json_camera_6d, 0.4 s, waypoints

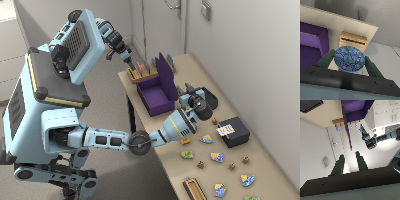R 158 -63 1725, -35 -52 78, -93 31 -21, 35. L -112 -212 2072, 38 55 74, -36 -65 67, 89. Base. Camera 1455, -4 -70 -72
{"right": {"position": [0.158, -0.063, 1.725], "rotation": [0.134, 0.800, 0.585, -0.929, 0.307, -0.207], "gripper": 0.035}, "left": {"position": [-0.112, -0.212, 2.072], "rotation": [-0.850, 0.525, 0.051, -0.362, -0.651, 0.667], "gripper": 0.089}, "base": [0.000, 0.000, 0.000]}

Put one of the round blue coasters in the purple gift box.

{"right": {"position": [0.158, -0.063, 1.725], "rotation": [0.134, 0.800, 0.585, -0.929, 0.307, -0.207], "gripper": 0.035}, "left": {"position": [-0.066, -0.186, 2.008], "rotation": [-0.895, 0.443, -0.044, -0.357, -0.655, 0.666], "gripper": 0.085}, "base": [0.000, 0.000, 0.000]}
